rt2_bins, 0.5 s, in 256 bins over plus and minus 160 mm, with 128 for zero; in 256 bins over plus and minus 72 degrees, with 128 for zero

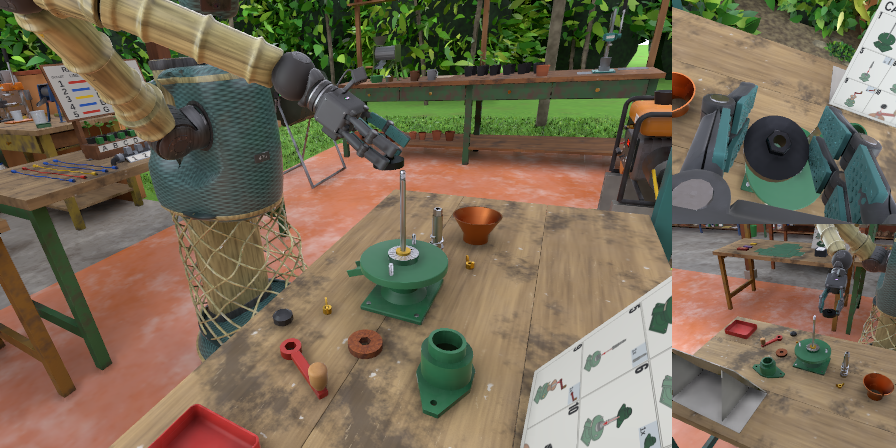R 809 -157 281, 79 21 -57, 25 -97 -1, 57. Base. Camera 1207 -730 453, -63 66 -41, 74 66 -8

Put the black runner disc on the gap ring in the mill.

0 169 101 140 128 128 125 149 128 128 128
